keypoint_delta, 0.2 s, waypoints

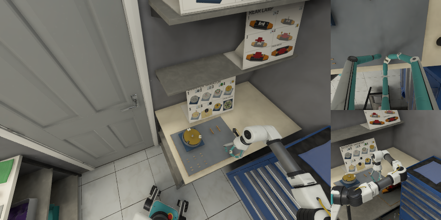R 442 885 270, 0 100 0, 97 0 -24, 23, tips 0 -22 199, 15 6 198, -15 6 198. Base. Camera 920, -1 82 58, 100 1 0

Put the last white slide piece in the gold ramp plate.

R490450500514500496486500504t500499500i492498498m507499498 B500500500
